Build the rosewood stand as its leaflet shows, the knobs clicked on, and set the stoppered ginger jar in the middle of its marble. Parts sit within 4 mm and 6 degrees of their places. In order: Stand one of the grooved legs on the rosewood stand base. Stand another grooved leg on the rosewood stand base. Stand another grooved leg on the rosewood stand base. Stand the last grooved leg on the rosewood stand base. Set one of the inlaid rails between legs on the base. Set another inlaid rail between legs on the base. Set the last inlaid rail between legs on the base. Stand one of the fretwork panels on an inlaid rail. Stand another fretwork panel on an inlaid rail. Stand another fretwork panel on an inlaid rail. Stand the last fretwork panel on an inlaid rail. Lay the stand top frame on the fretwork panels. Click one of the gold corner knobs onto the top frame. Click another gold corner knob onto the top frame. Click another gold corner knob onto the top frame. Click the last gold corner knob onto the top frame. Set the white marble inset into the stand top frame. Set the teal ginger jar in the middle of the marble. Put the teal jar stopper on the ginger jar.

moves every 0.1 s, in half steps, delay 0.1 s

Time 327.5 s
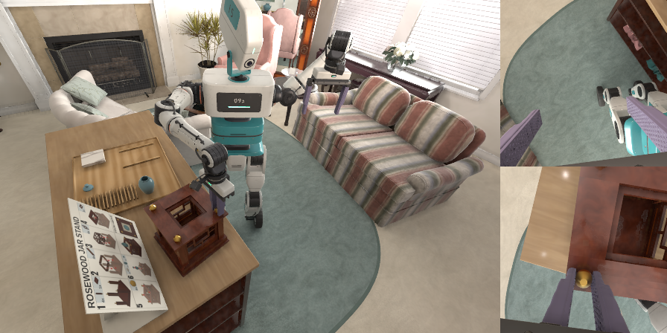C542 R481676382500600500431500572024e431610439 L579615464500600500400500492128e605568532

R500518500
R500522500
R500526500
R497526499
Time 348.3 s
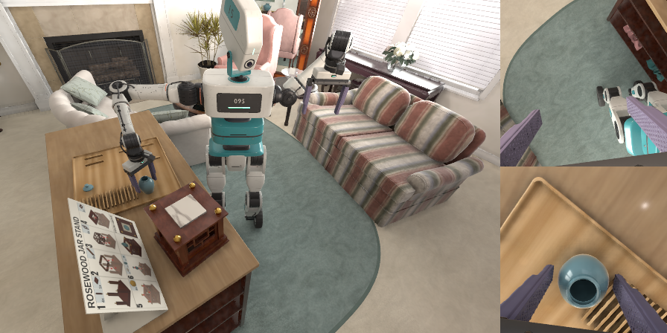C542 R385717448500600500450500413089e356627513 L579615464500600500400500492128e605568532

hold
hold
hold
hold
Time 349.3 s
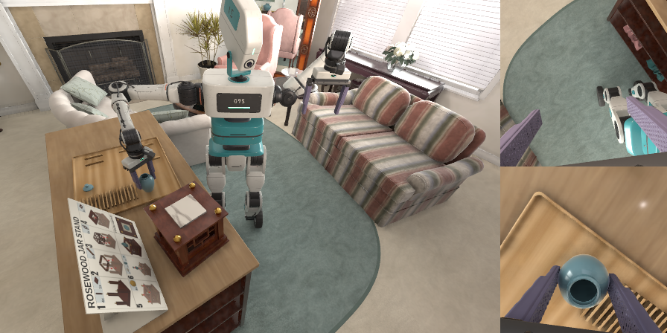C542 R389708444500600500446500416071e356627512 L579615464500600500400500492128e605568532

R552428448500518500500
R552430448500518500500e513478426
R552430448500518500500e518468425 Le503496501
R551430446500518500500
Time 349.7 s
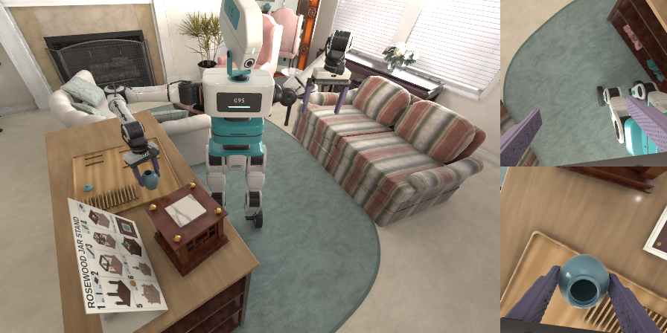C542 R400692433500600500435500424071e358624498 L579615464500600500400500492128e605567532

R552428448500518500500
R552430448500518500500
R552430448498518501500
R554430447497520499500
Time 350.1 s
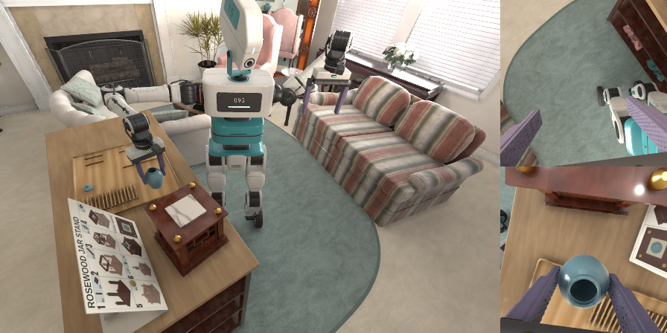C542 R412677422500600501425500434071e364617481 L579615464500600500400500492128e605567532

R556438444499520498500e546462438
R561452439500522500500e556460435
R565468435498524501500e562468434
R570478430497524499500e568476435
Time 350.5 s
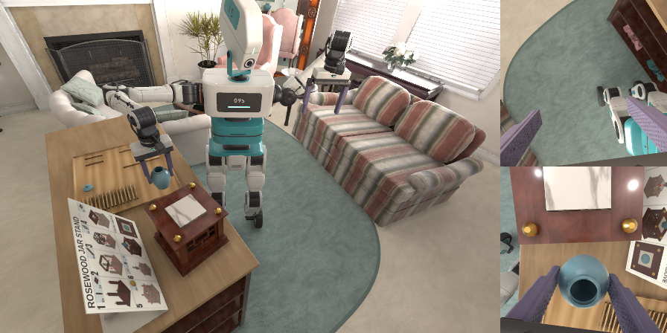C542 R425664409500600501415500448071e375609467 L579615464500600500400500492128e605568532

R570486427497524499500e574480439
R570490427498524501500
R570494430498524501500
R565498435497524499500
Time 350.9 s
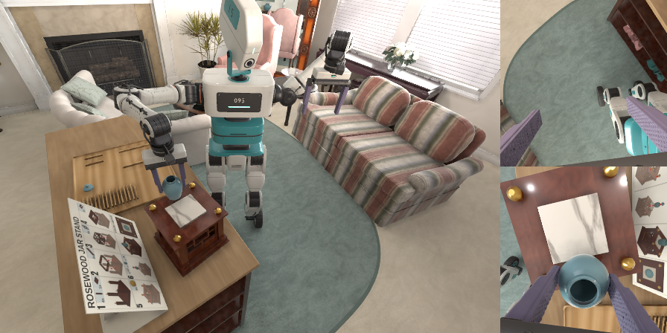C542 R441661393500600501406500465071e392604452 L579615464500600500400500492128e605567532

R550510449497518499500
R532518466497512499500
R515514481
hold
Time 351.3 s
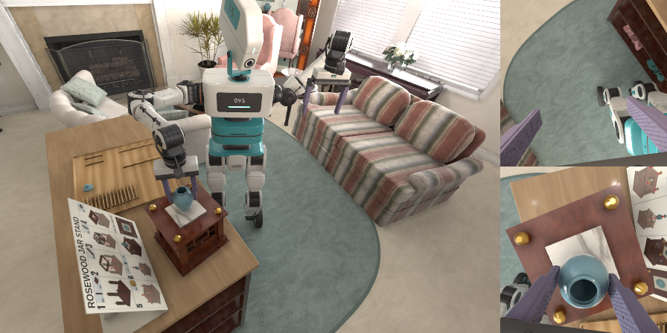C542 R451663383500600500403500477071e407605444 L579615464500600500400500492128e605567532

R498500501500500500500
hold
R500500500
R500504500
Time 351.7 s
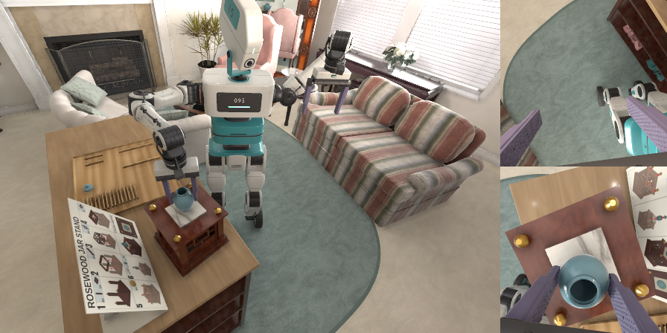C542 R451664383500600500403500477071e408606444 L579615464500600500400500492128e605567532

R499508498
R499510498
R500510500
R500510500
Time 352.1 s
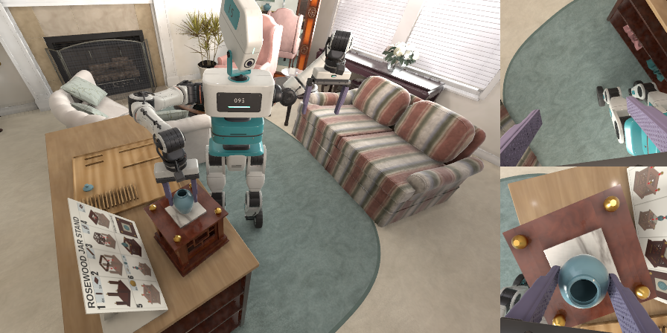C542 R451666383500600500403500477071e408606444 L579615464500600500400500492128e605567532

R500508500
hold
hold
R500500500
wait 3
R500500500500500500515
hold
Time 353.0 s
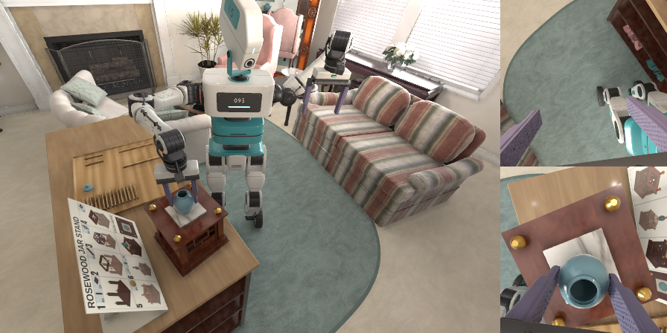C542 R451667383500600500403500477071e407607444 L579615464500600500400500492128e605567532

hold
hold
hold
hold
R500466500
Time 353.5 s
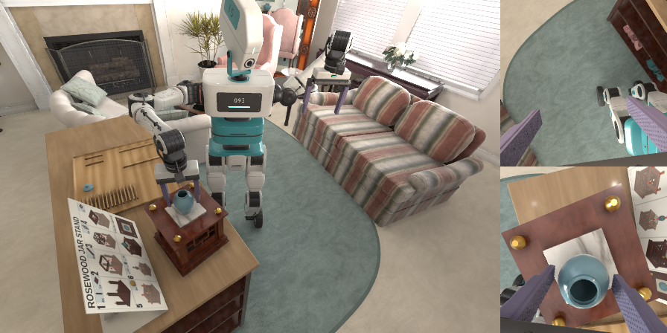C542 R451667383500600500403500477086e407607444 L579615464500600500400500492128e605567532

R498430501500500500460
R494410505500502500460
R482410509500506500460
R453434522500512500500e471468522
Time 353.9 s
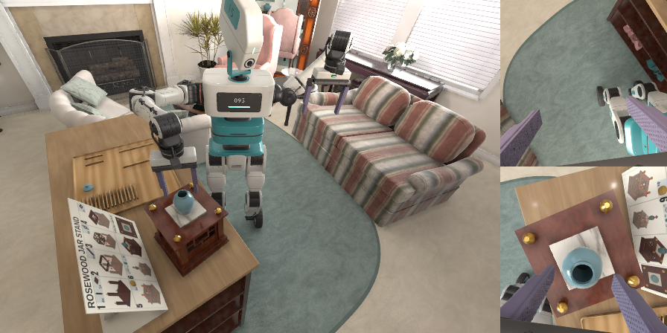C542 R450651383500600500402500478086e409602445 L579615464500600500400500492128e605567532

R424466535500520500460e433482535
R408488543500524500474e417496543
R404500545500524500500
R408510543503524501500
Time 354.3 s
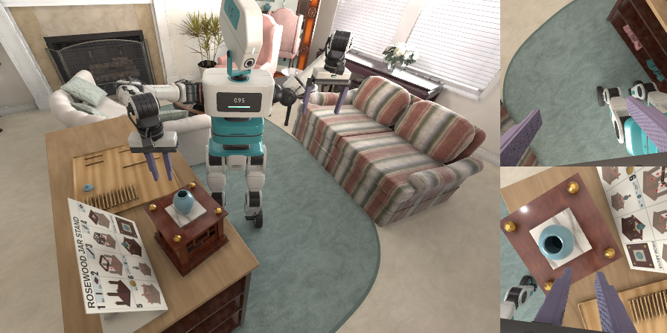C542 R432644391500600499400500493034e397598452 L579615464500600500400500492128e605567532

R409520543503524501500
R411532542502524499500
R413542541500524500500
R415546540501522502500e444528556
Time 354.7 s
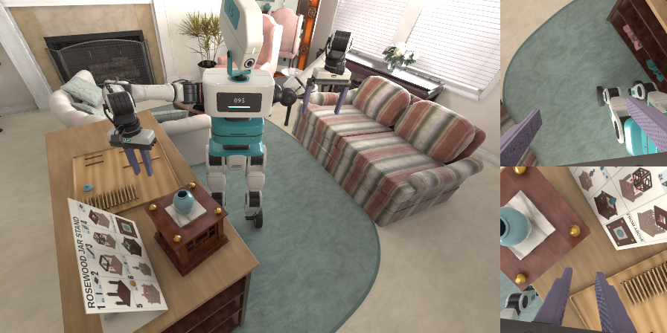C542 R412650401501600499401501512034e380603463 L579615464500600500400500492128e605568532

R417548539503522501500e451526557
R417548539502522499500
R417548539500522500500
R417548539501522502500
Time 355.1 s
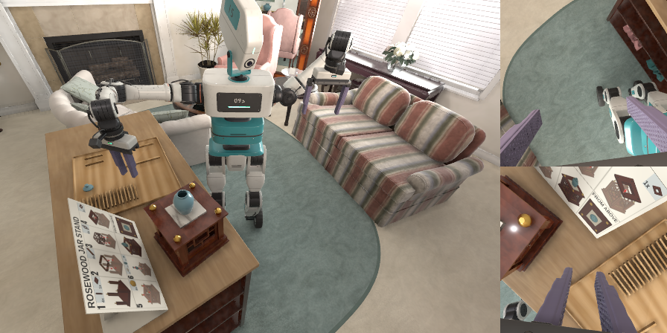C542 R393660409501600499404501529034e368610476 L579615464500600500400500492128e605568532

R417548541501522502500
R417548541500522500500
R417546539500522500500
R417546539500522500500
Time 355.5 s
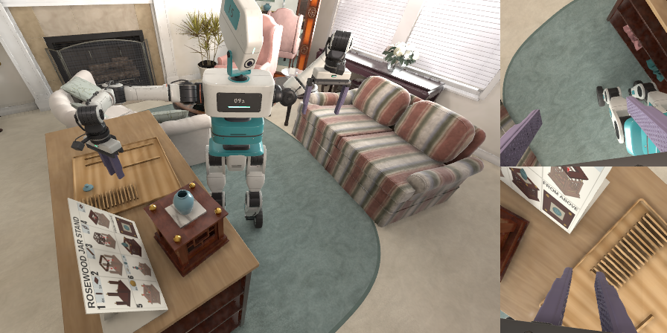C542 R375671418500600499411501545034e361618489 L579615464500600500400500492128e605568532

R417548539501522502500
R415548540501522502500
R417546539500522500500
R417548539500522500500
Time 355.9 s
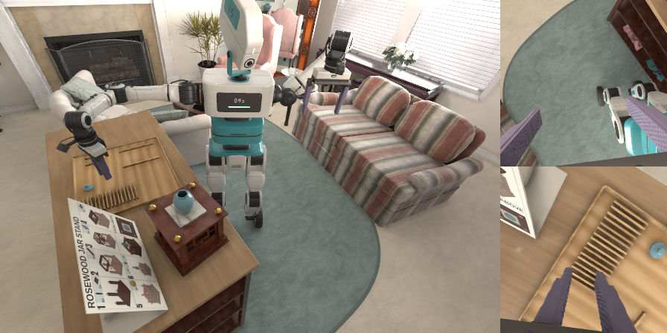C542 R356682427500600500420500559034e357623500 L579615464500600500400500492128e605568532

R417548539501522502500
R417548539501522502500
R417548539500524500500
R417548539498522501500
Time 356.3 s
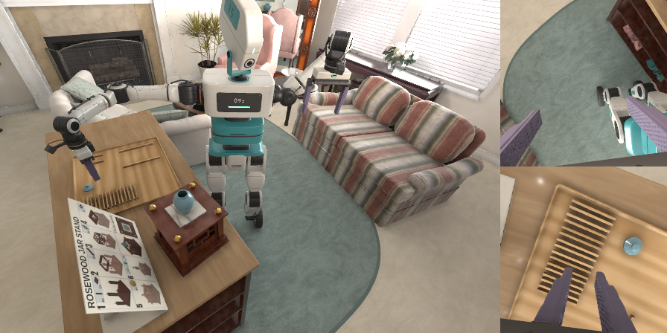C542 R337693435501600500431500572034e356626507 L579615464500600500400500492128e605568532

R417546539499522503500
R418548538501522502500
R425550534501520502500
R443552525499514503500
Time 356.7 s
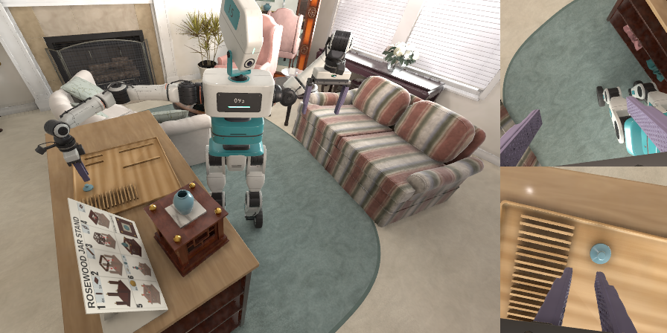C542 R321702443501600500443500582034e356626508 L579615464500600500400500492128e605568532

R464548517499510503500
R481530507
hold
hold
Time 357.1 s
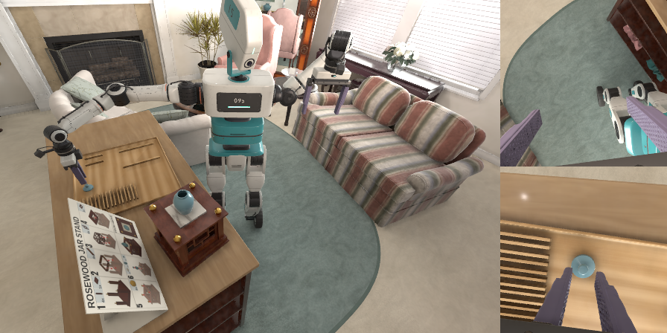C542 R312712447500600500450500587034e356627505 L579615464500600500400500492128e605568532

hold
R502520499
R502540499
R500544500499500498500
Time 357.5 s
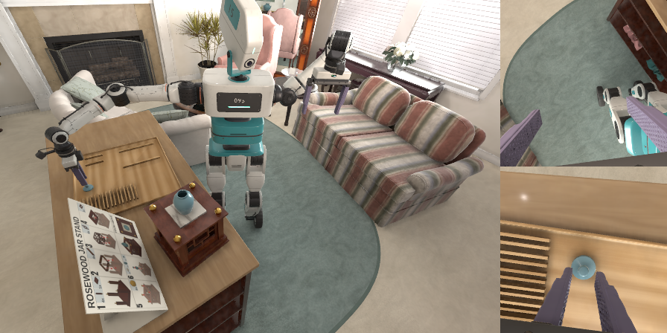C542 R312715447500600500450500587034e357627504 L579615464500600500400500492128e605568532

R499540498
R500524500
hold
hold
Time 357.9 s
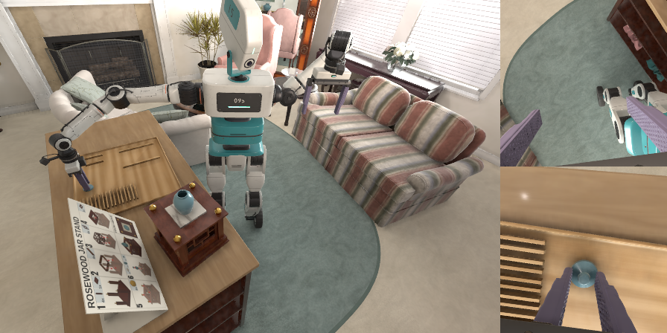C542 R312722447500600500450500587034e357628501 L579615464500600500400500492128e605568532

R500500500500500500474
hold
hold
hold
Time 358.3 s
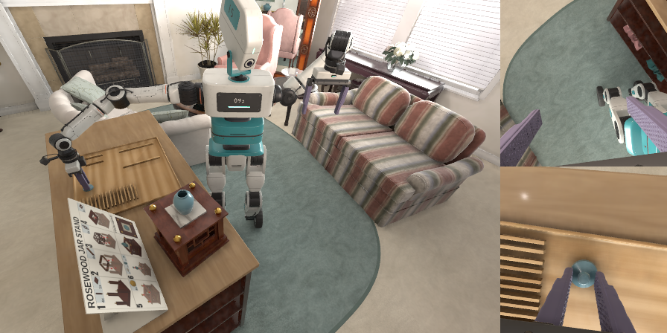C542 R312722447500600500450500587022e357628501 L579615464500600500400500492128e605568532

hold
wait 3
R520470490500502500500
R542442481500506500500
R559438471500510500500
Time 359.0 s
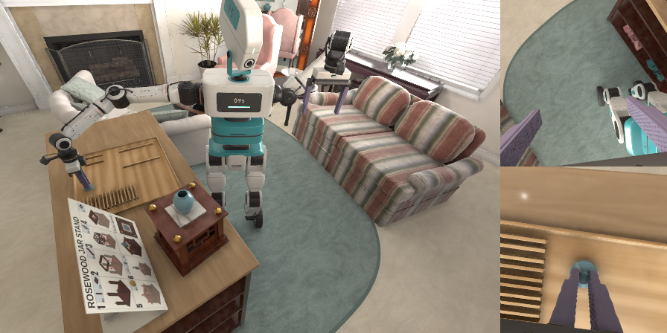C542 R314720446500600500450500587015e357627503 L579615464500600500400500492128e605568532

R575446466500514500500
R582450462502514499500
R583452461501514497500
R585452460499514498500
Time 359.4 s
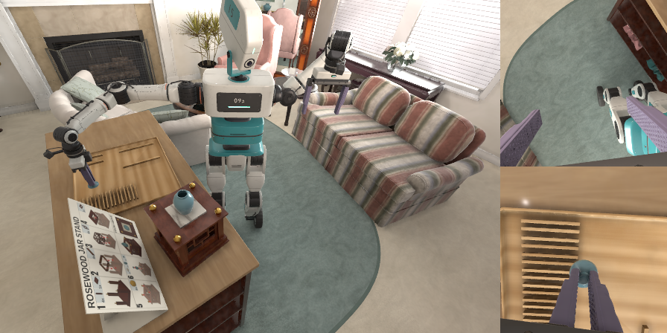C542 R329707439499600500459500591015e356626508 L579615464500600500400500492128e605568532

R583452461499514498500
R583452461502514499500
R583452461502514499500
R583452461499514498500
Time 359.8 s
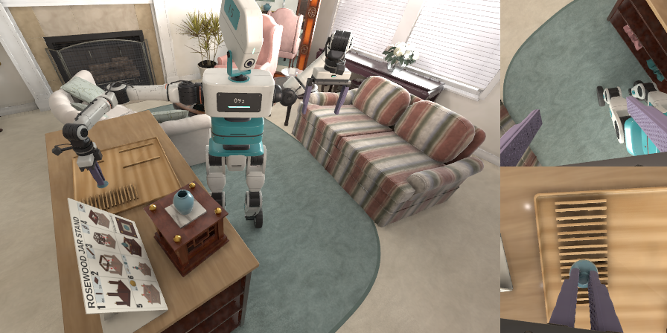C542 R348696430499600500469500595015e356625505 L579615464500600500400500492128e605568532

R583452461499514498500
R583452461501514497500
R583452461502514499500e514480450
R582450462500514500500e516478449
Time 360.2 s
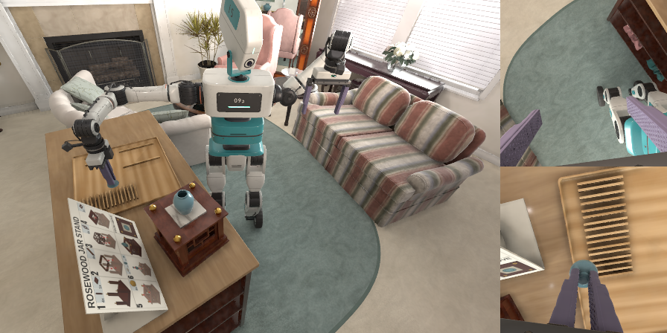C542 R367685422500600500480500598015e358624496 L579615464500600500400500492128e605568532

R581450460500514500500e521474444
R582452462499514498500
R583452461499514498500
R583452461500514500500
